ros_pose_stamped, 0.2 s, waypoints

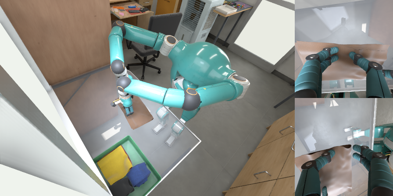R 405 -222 871, -32 11 -94, -91 23 34, 44, tips 0 -31 146, 12 30 147, -12 30 147. L 515 -131 859, -7 1 -100, -24 -97 1, 26, tips 0 22 145, 12 -21 147, -12 -21 146. Base. Camera 814 228 1574, -50 -38 -78, -71 69 12
right_pose: {position: {x: 0.4055, y: -0.2218, z: 0.8710}, orientation: {x: 0.605, y: -0.777, z: -0.143, w: 0.097}}
right_gripper: {position: 0.0441}
right_thumb: {thumb_x: 0.0000, thumb_y: -0.0310, thumb_z: 0.1459}
right_index: {index_x: 0.0115, index_y: 0.0300, index_z: 0.1466}
right_middle: {middle_x: -0.0115, middle_y: 0.0303, middle_z: 0.1467}
left_pose: {position: {x: 0.5146, y: -0.1313, z: 0.8593}, orientation: {x: 0.992, y: -0.119, z: -0.037, w: 0.001}}
left_gripper: {position: 0.0255}
left_thumb: {thumb_x: 0.0000, thumb_y: 0.0216, thumb_z: 0.1453}
left_index: {index_x: 0.0115, index_y: -0.0210, index_z: 0.1465}
left_middle: {middle_x: -0.0115, middle_y: -0.0211, middle_z: 0.1463}
base: {forward: 0.0000, left: 0.0000, turn_left: 0.000}

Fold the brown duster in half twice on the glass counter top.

right_pose: {position: {x: 0.4065, y: -0.2218, z: 0.8740}, orientation: {x: 0.605, y: -0.777, z: -0.144, w: 0.097}}
right_gripper: {position: 0.0439}
right_thumb: {thumb_x: 0.0000, thumb_y: -0.0311, thumb_z: 0.1460}
right_index: {index_x: 0.0115, index_y: 0.0304, index_z: 0.1465}
right_middle: {middle_x: -0.0115, middle_y: 0.0312, middle_z: 0.1466}
left_pose: {position: {x: 0.5147, y: -0.1303, z: 0.8571}, orientation: {x: 0.992, y: -0.119, z: -0.040, w: 0.002}}
left_gripper: {position: 0.0286}
left_index: {index_x: 0.0115, index_y: -0.0271, index_z: 0.1488}
left_middle: {middle_x: -0.0115, middle_y: -0.0218, middle_z: 0.1467}
base: {forward: 0.0000, left: 0.0001, turn_left: 0.000}
